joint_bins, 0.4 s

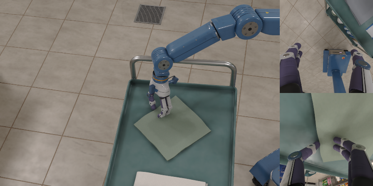R joints 113 21 42 4 -60 -118, 722 -403 828, 21 13 -97, -11 99 11, 34, tips 0 -25 145, 12 26 146, -12 25 146. L joints 124 0 66 0 -57 90, 659 225 826, 0 0 -100, 0 -100 0, 126, tips 0 75 145, 12 -74 147, -12 -74 147. Torso joints 599. Camera 1274 558 2261, -29 -57 -77, -85 52 -7

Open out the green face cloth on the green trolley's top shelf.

127 128 127 130 126 128 24 128 135 125 128 122 126 128 122 126 128 128 128 128 128 128 255 128 128 128 128 128 128 128 128 128 128
